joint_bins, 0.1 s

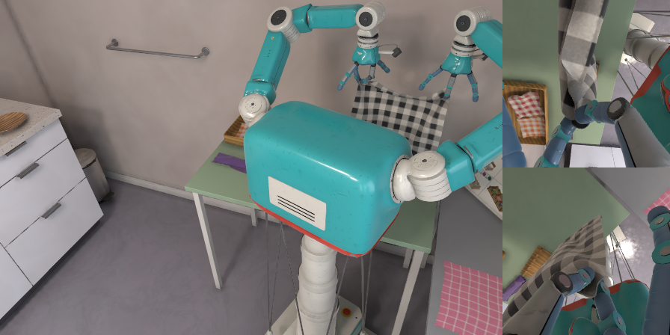R joints 106 58 -62 95 120 -108 -123, 404 -181 497, -3 6 -100, -98 -20 2, 0, tips 0 2 123, 76 0 122, 0 9 128, -75 0 122. L joints 122 44 -71 98 128 -98 154, 330 58 500, 0 0 -100, -37 -93 0, 0, tips 0 -5 113, 99 0 106, 0 -17 119, -96 0 108. Torso joints 521. Base. Camera -738 -457 1095, 55 55 -62, 65 -75 -9

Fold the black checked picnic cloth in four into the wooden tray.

128 128 128 128 128 128 128 0 128 128 128 128 128 128 128 128 128 128 128 128 128 128 128 128 128 128 128 0 128 128 128 128 128 128 128 128 128 128 128 128 128 128 128 128
